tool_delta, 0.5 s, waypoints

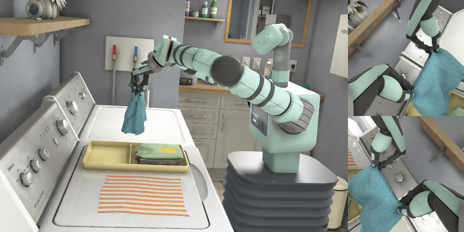R -119 279 1463, -10 99 -4, -92 -10 -38, 1, tips 13 31 105, 19 43 106, 3 45 105. L -113 279 1351, -9 100 3, 96 10 -27, 0, tips 12 -30 105, 18 -41 105, 3 -43 105. Base. Camera 529, 2 26 97, 100 -8 0

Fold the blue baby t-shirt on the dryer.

R499499499500500500499t502524490i497485493m501494497 L501500499500500500500t503477491i498514493m500505497 B504593495
